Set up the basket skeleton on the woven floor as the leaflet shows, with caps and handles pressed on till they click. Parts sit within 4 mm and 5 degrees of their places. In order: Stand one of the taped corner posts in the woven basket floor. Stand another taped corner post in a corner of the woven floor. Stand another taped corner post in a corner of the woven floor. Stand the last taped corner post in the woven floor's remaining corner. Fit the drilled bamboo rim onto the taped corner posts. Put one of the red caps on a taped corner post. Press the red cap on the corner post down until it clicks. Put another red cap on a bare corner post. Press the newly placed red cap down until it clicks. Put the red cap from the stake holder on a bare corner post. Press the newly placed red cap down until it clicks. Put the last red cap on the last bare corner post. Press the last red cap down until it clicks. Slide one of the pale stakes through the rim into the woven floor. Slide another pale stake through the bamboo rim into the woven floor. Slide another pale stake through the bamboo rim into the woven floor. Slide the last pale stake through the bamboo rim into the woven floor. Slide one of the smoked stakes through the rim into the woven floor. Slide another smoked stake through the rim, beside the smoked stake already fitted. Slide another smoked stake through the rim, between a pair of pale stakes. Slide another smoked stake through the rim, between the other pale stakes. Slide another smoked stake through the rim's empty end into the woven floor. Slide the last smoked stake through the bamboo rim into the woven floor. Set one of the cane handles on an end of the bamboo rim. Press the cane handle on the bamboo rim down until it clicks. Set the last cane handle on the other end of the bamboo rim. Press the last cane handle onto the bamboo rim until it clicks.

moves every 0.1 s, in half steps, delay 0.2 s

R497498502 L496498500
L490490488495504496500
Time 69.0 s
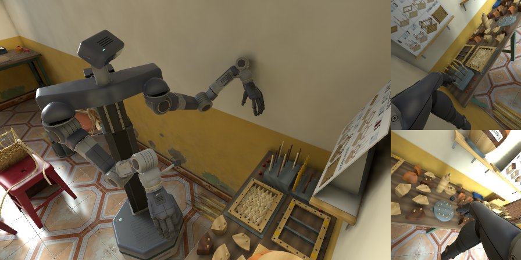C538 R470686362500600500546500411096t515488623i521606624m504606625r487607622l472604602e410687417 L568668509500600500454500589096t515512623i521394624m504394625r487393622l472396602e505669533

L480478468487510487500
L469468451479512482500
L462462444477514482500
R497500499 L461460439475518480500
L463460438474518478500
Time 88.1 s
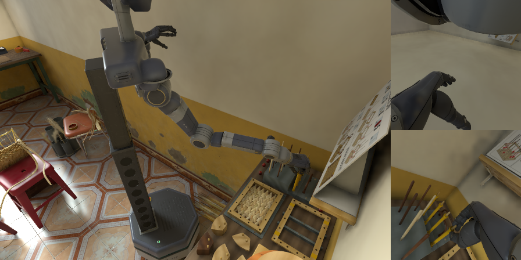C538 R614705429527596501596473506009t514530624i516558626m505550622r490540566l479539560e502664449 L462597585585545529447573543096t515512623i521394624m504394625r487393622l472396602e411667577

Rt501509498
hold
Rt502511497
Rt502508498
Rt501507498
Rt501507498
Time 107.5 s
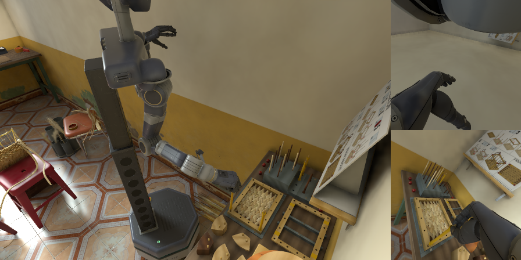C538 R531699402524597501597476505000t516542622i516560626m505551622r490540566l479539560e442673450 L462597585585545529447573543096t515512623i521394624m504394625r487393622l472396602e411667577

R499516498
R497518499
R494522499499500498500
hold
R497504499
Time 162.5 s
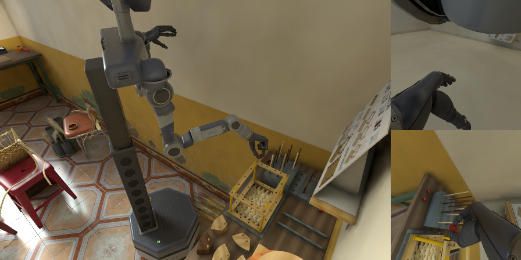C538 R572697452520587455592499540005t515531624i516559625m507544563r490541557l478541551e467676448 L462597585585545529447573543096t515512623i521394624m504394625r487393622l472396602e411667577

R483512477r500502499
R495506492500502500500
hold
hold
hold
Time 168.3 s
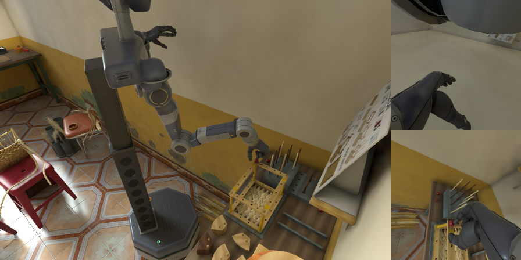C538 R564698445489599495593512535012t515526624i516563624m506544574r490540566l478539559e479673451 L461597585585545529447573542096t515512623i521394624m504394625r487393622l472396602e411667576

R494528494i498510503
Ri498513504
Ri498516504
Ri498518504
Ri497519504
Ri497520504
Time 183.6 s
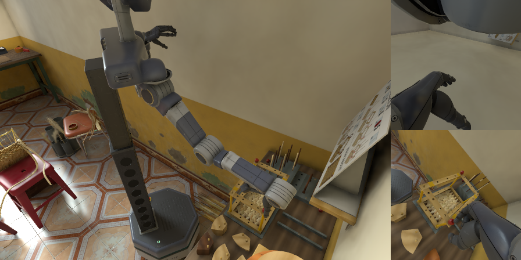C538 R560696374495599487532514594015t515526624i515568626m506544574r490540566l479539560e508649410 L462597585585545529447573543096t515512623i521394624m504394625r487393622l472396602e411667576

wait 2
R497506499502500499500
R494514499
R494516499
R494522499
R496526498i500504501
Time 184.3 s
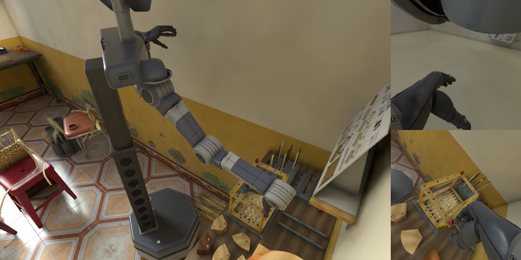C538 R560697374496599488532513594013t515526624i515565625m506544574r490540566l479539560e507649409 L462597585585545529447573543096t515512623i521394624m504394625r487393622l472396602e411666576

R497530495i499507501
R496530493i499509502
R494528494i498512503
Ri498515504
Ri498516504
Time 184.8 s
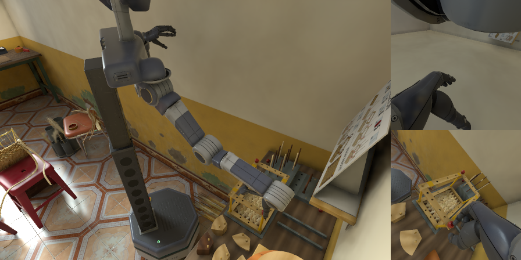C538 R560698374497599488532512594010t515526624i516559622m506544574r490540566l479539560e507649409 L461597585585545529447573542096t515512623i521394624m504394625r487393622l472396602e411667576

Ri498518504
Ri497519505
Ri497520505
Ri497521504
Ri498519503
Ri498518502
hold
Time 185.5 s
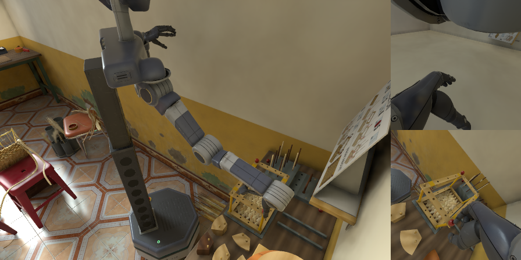C538 R560697374498599488532512594014t515526624i515567625m506544574r490540566l479539560e507648409 L461597586585545529447573542096t515512623i521394624m504394625r487393622l472396602e411667576

Ri499515501
R497528499
R498520501
R499510503i500511500
R499500503
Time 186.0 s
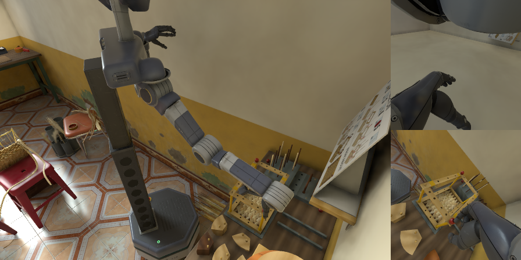C538 R560697374498599489532511594017t515526624i514572626m506544574r490540566l479539560e507648409 L461597585585545529447573542096t515512623i521394624m504394625r487393622l472396602e411667576

R498484504i500508500
R497468502i500501500
R496470500i500490499
Ri501488499
Ri501490499
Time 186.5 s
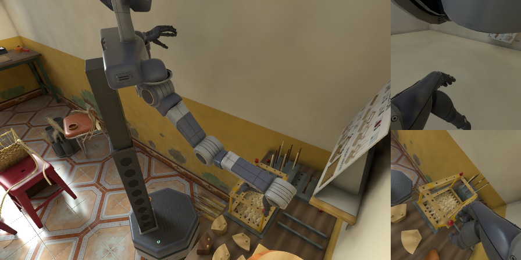C538 R560693374496599488532513594021t515526624i514580626m506544574r490540566l479539560e508649409 L462597584584545529447573543096t515512623i521394624m504394625r487393622l472396602e411666577

hold
R500500500i500498500
hold
R497498502t500501500i500498500
R494496513501510497500t500503499i500495499r500500499
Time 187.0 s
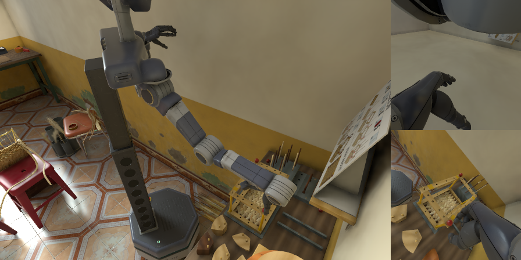C538 R560692374496599487532513594015t515526624i515568626m506544574r490540566l479539560e508648409 L462597584585545529447573543096t515512623i521394624m504394625r487393622l472396602e411666577

R492496529500522496500t500501500i500499500r499500500
R491496539500530496500e487540551
R489494542501536497500t500499501
R487494544502536496500
R490494544501536494500
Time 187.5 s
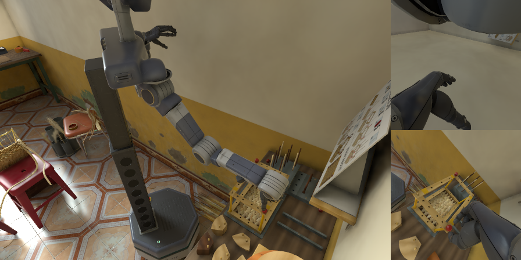C538 R559691381496599488549512586013t515527624i515567625m506544574r490540566l479539560e505657420 L462596584585545529447573543096t515512623i521394624m504394625r487393622l472396602e411666576

R490494544500536496500
R489494542500536496500
R489494542501536494500
R490496544501536494500
R490496544502536496500
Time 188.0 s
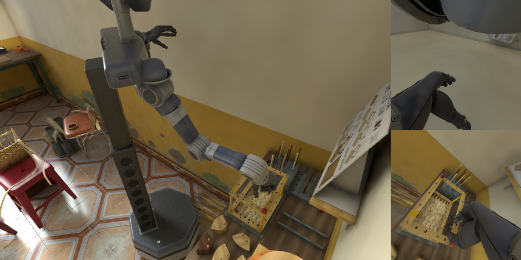C538 R557690393497599489576509564013t515527625i515567626m506544574r490540566l478539560e496667434 L462597585585545529447573543096t515512623i521394624m504394625r487393622l472396602e411666576

R489494542502536496500
R491494541500536496500
R491496541500536496500
R489496542501536494500
R490494544501536494500
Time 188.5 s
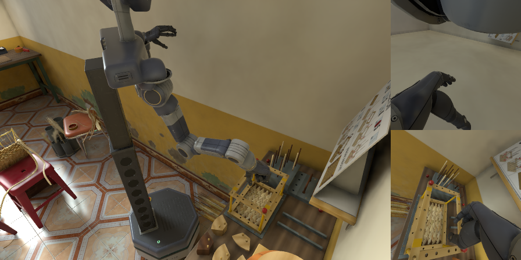C538 R554688406498600491595505531013t515527625i515567626m506544574r490540566l478539560e482673444 L462597585585545529447573543096t515512623i521394624m504394625r487393622l472396602e411666576

R490494544500536496500
R489494542500534496500
R490496537502530496500
R493496530502526496500
R496498517501516497500
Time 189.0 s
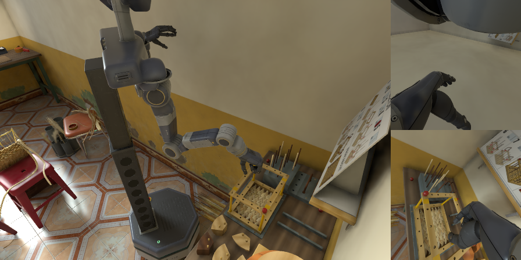C538 R552687418500600492600500498013t515527625i515567626m506544574r490540566l478539560e467676447 L462597585585545529447573542096t515512623i521394624m504394625r487393622l472396602e411666576

R498500504
hold
hold
hold
hold
B503494506
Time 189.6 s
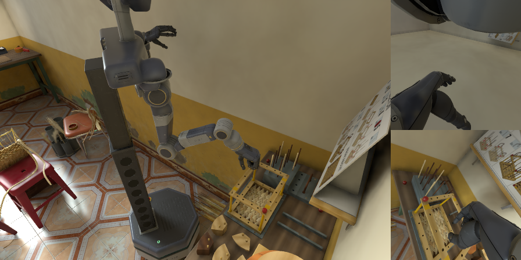C538 R552687421500600492600499491013t515527625i515567626m506544574r490540566l478539560e464676447 L462597585585545529447573543096t515512623i521394624m504394625r487393622l472396602e411666576

B510482518
B517470531
B523460541
B528453547
B529451549
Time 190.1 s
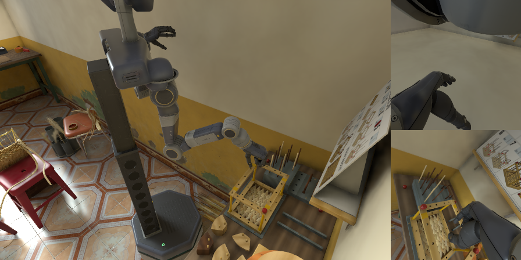C538 R570686424501600492600499502013t515527625i515567626m506544574r490540566l478539560e478676442 L463597578581544538443573537096t515512623i521394624m504394625r487393622l472396602e414666566

B528453548
B525459543
B519468534
B512479522
B505491509
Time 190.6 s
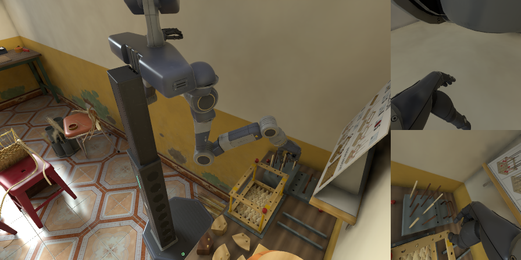C538 R599687431502600492599500517013t515527625i515567626m506544574r490540566l478539560e507676435 L471597567574545550437573528096t515512623i521394624m504394625r487393622l472396602e423667547

hold
hold
hold
hold
hold
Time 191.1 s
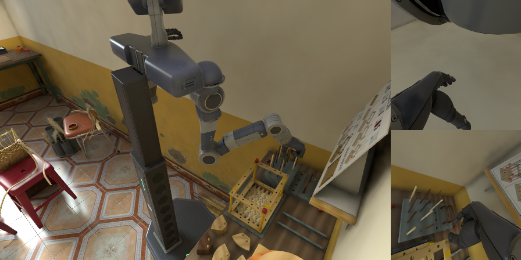C538 R600686433503600492598499518013t515527625i515567626m506544574r490540566l478539560e509676434 L469597567574545551437573527096t515512623i521394624m504394625r487393622l472396602e424666545

hold
hold
hold
hold
hold
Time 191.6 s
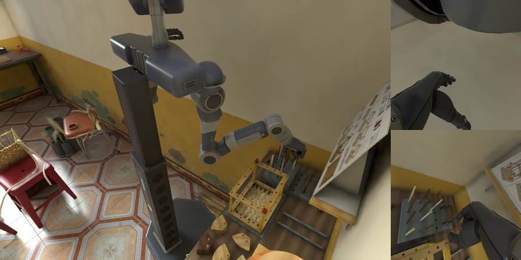C538 R601687433502600492598499518013t515527625i515567626m506544574r490540566l478539560e510676434 L471597567574545551437573527096t515512623i521394624m504394625r487393622l472396602e424666545

hold
hold
hold
hold
hold
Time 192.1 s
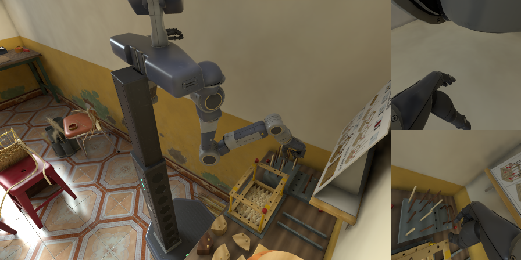C538 R601687433502600492598499518013t515527625i515567626m506544574r490540566l478539560e510676434 L471597567574545551437573527096t515512623i521394624m504394625r487393622l472396602e424666545

R522504479t500498500i500501500
R548514460497500499500
R558536454
R560556453497500499500
R554568454494500499500
R547574458
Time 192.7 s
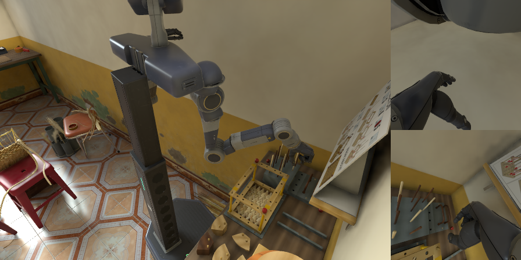C538 R611692425502600491598500518016t515525625i516568626m506544574r490540566l478539560e519675437 L471597567574545551437573527096t515512623i521394624m504394625r487393622l472396602e424667545

R545576459496500498500
R546576461496500498500
R546578461494500499500
R546578461494500499500
R546576461495500496500
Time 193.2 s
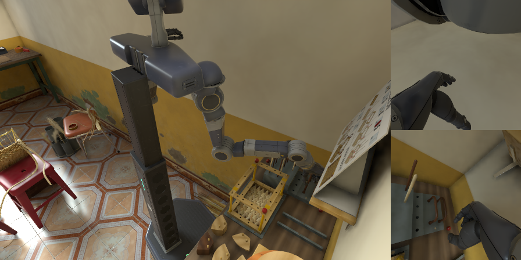C538 R625713414502599487598500519016t515525625i516568626m506544574r490540566l478539560e529673438 L470597567574545551437573527096t515512623i521394624m504394625r487393622l472396602e424666545

R545574462495500496500
R539566468
R529550475496500498500
R515528486
hold
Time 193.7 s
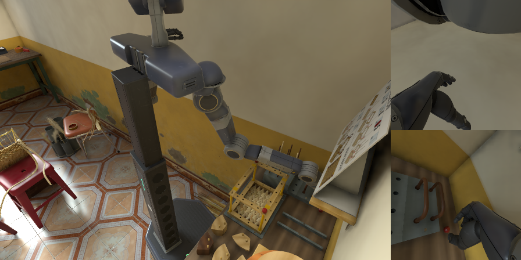C538 R638733404503599484598500519016t515525625i516568626m506544574r490540566l478539560e542667434 L471597567574545551437573527096t515512623i521394624m504394625r487393622l472396602e424666545

hold
hold
hold
hold
hold
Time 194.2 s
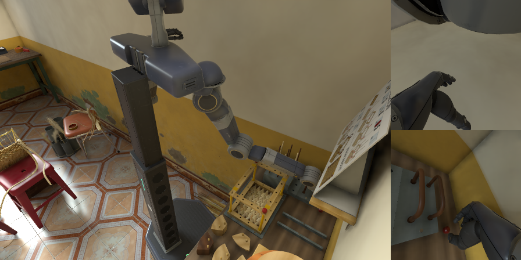C538 R639735403504598483598500519016t515525625i516568626m506544574r490540566l478539560e543667433 L471597567574545551437573527096t515512623i521394624m504394625r487393622l472396602e424666545

R498516497
R497530495501500502500
R498532497
R499528498
R497516499
hold
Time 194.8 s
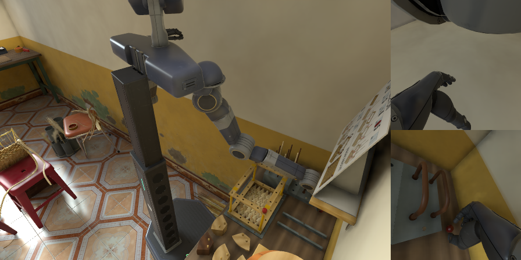C538 R639742403503599483598501519016t515525625i516568626m506544574r490540566l478539560e545666431 L471597567574545551437573527096t515512623i521394624m504394625r487393622l472396602e424666545

hold
hold
Rt500506500i499496500
Ri500495500
Rt500506500i500494500
Rt500505500i501494500
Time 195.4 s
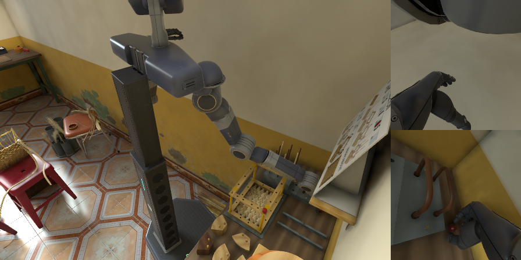C538 R639743402503599483598500519013t515527625i515566626m506544574r490540566l478539560e545666431 L471597567574545551437573527096t515512623i521394624m504394625r487393622l472396602e424666545

Rt500501500i500498500
Rt500505498i500495498r500500499l500500499
Rt501509497i501491497m500500497r500500497l501500497
Rt501512496i502489496
R497494499m500500497r500500497l501501497
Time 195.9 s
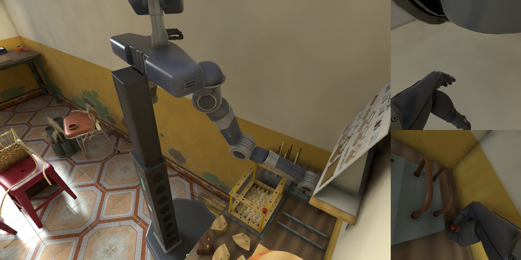C538 R639743402503599483598500519006t515531624i515561625m506544574r490540566l478539559e545666431 L471597567574545551437573527096t515512623i521394624m504394625r487393622l472396602e424666545

R494468502500504500500i502489497m500500497r500500497l501501497
R485440507500510500500m500500497
R471424514500520500500m500500497r500500497l500500498
R456420521500530500500m500500497r500501497l500500498
R445420525500534500500
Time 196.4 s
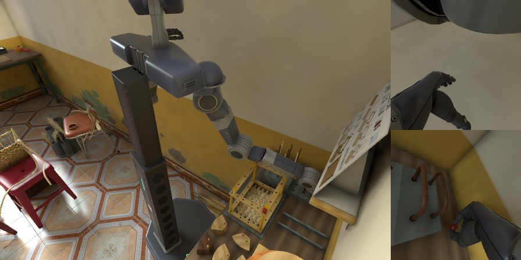C538 R637734403502599483599500513005t515533624i516561626m507544569r490540561l479540555e538669436 L471597567574545551437573527096t515512623i521394624m504394625r487393622l472396602e424666545

R440422529500532500500i501489496m500500497r500501497l500501498
R438424530501532502500
R437426531499532503500m500500497r500501498l500501498
R437426531499530503500
R434428530501530502500
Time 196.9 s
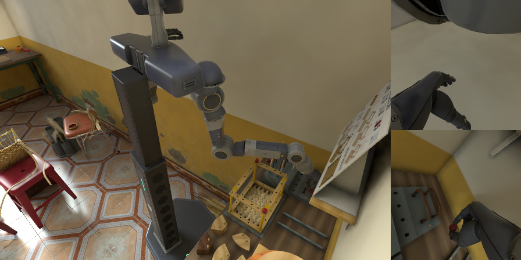C538 R619710412497598483598499480005t515533624i516561625m507544565r490541557l478541552e521674439 L470597567574545551437573527096t515512623i521394624m504394625r487393622l472396602e424666545

R429436533501530502500m500501499r500501499l500501500
R427450534501530502500
R438482530499524503500
R452512521499516503500
R474516512501508502500
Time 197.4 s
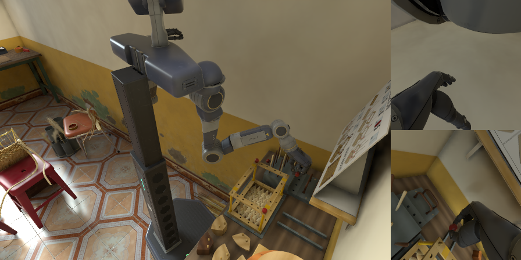C538 R601696422493598484589499455005t515533624i516561625m507545563r490542556l478542551e510676435 L470597567574545551437573527096t515512623i521394624m504394625r487393622l472396602e424666545

R491506501
hold
R499500498
hold
hold
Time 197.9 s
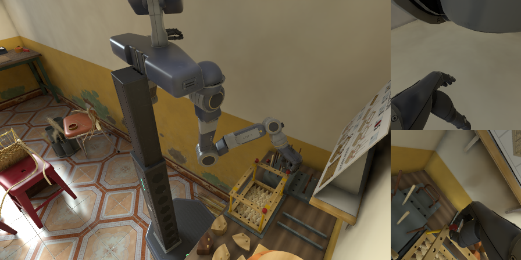C538 R598698423492598485588500452005t515533624i516561625m507545563r490542556l478542551e507676433 L471597567574545551437573527096t515512623i521394624m504394625r487393622l472396602e424666545

hold
R499502498499500498500
R497504499
R497504499498500497500
R497504499497500495500
R497502499497500495500
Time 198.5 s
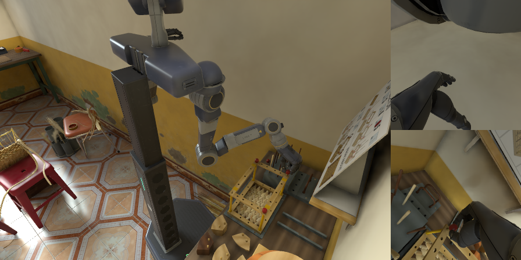C538 R598698423493598484588498452005t515533624i516561625m507545563r490543556l478542551e506676432 L471597567574545551437573527096t515512623i521394624m504394625r487393622l472396602e424666545

R497502499
R496508498499500498500
R498512497499500498500
R499514498
R499514498
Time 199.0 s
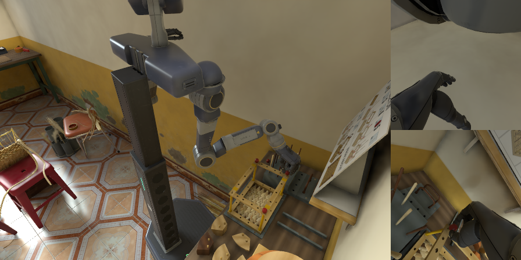C538 R597700423496598482587495452005t515533624i516561625m507545563r490542556l478542551e503676430 L471597567574545551437573527096t515512623i521394624m504394625r487393622l472396602e424666545

hold
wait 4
R499500498
hold
hold
Rt500508498i501492498
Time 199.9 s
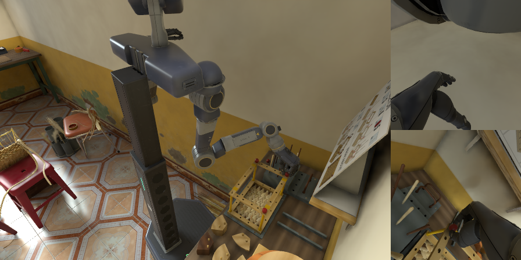C538 R597702423496598482587494452005t515533624i516561625m507545563r490543556l478542551e503676430 L471597567574545551437573527096t515512623i521394624m504394625r487393622l472396602e424666545

Rt500503499i500497499
Rt500499500i500501500
Rt500498500i500502500
Rt500497500i500503500
Rt500496500i500504500
